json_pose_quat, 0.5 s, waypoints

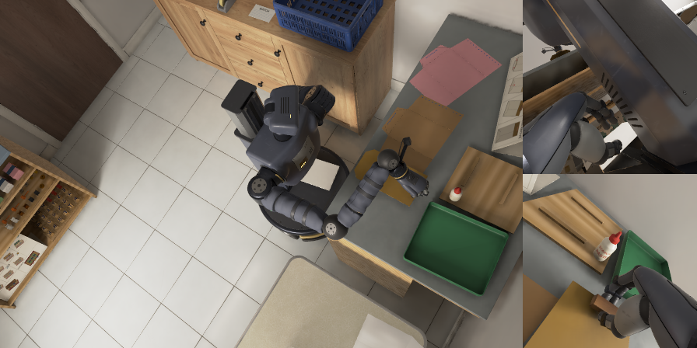R 576 65 851, 2 0 -100, 100 -2 2, 15, tips 16 31 124, 24 61 125, 6 61 126, -10 43 56, -22 42 50. L -81 112 339, 69 -40 -60, -52 30 -80, 23, tips 15 -28 125, 23 -66 125, 6 -66 125, -10 -40 66, -21 -39 60. Base. Camera 717 -478 2454, -40 18 -90, 81 53 -25
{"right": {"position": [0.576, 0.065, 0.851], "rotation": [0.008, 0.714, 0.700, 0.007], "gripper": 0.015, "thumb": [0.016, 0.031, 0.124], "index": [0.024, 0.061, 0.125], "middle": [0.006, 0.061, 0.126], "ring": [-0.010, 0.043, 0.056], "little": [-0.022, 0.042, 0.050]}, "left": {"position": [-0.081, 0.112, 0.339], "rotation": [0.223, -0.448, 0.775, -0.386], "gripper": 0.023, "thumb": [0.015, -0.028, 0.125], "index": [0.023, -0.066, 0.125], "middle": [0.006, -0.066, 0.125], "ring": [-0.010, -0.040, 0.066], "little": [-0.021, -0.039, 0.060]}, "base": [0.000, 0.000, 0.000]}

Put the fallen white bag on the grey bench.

{"right": {"position": [0.575, 0.065, 0.851], "rotation": [0.007, 0.714, 0.700, 0.006], "gripper": 0.000, "thumb": [0.017, 0.049, 0.118], "index": [0.023, 0.055, 0.123], "middle": [0.006, 0.054, 0.123], "ring": [-0.010, 0.044, 0.055], "little": [-0.022, 0.041, 0.051]}, "left": {"position": [-0.081, 0.113, 0.301], "rotation": [0.223, -0.448, 0.776, -0.385], "thumb": [0.015, -0.027, 0.124], "index": [0.024, -0.065, 0.126], "little": [-0.021, -0.039, 0.059]}}
